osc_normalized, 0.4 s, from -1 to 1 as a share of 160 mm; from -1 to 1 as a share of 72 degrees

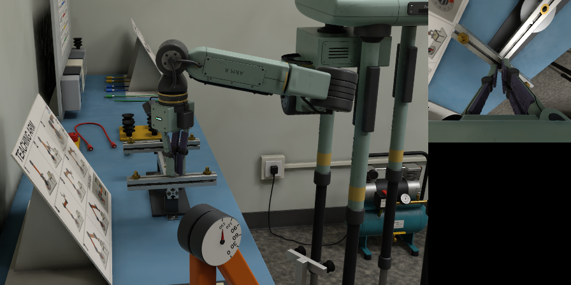R 622 331 968, 0 0 -100, -77 -64 0, 8. Base. Camera 740 1611 1452, -15 -94 -32, -99 16 1

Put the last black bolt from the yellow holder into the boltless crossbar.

[0.036, 0.006, 0.000, 0.000, 0.000, -0.711, 1.00, 0.000, 0.000, 0.000]
